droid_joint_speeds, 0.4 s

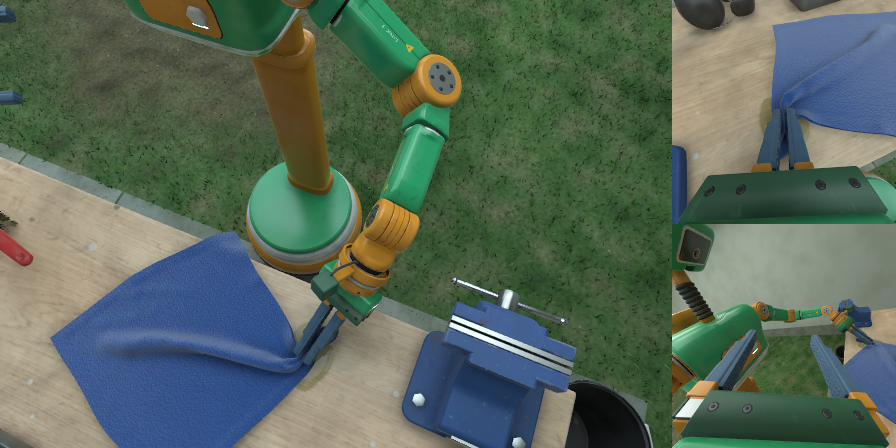R joints 90 42 -79 65 -8 97 -56, 335 -60 1186, -47 88 -7, 82 41 -40, 80. L joints 6 59 -4 86 -99 45 -30, 474 337 898, 73 -25 -64, -33 -95 0, 8. Torso joints 807. Camera 512 440 1545, -33 -20 -92, -39 92 -6

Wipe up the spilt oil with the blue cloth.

[0.00, 0.00, 0.00, 0.00, 0.00, 0.00, 0.00, 0.00, -1.35, 0.10, 1.06, 0.56, 0.15, -0.11, 0.04, 0.93, 0.001]
